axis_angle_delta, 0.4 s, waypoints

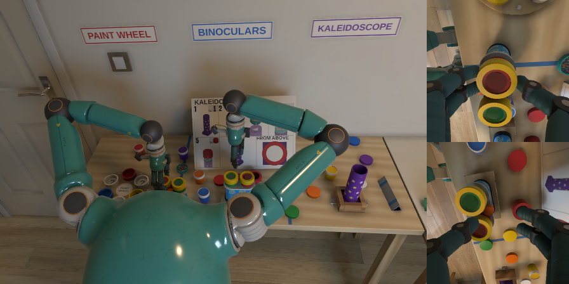R 391 -188 204, 0 0 -100, 100 -8 0, 48, tips 0 -33 146, 12 32 147, -12 32 147. L 340 74 123, 0 0 -100, 100 -8 0, 41, tips 0 29 144, 12 -30 146, -12 -28 146. Base. Camera -394 -253 984, 73 13 -67, 12 -99 -7

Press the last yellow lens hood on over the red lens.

right position: 0.0 0.0 0.0; gripper: 4.9; thumb: 0.0 0.0 0.0; index: 0.0 0.0 0.0; middle: 0.0 0.0 0.0
left position: 0.0 0.0 -0.5; rotation: -0.91 -0.39 -0.10 0.1; gripper: 2.8; thumb: 0.0 -0.4 -0.1; index: 0.0 0.3 0.0; middle: 0.0 0.3 0.0
base: 0.0 0.0 0.0
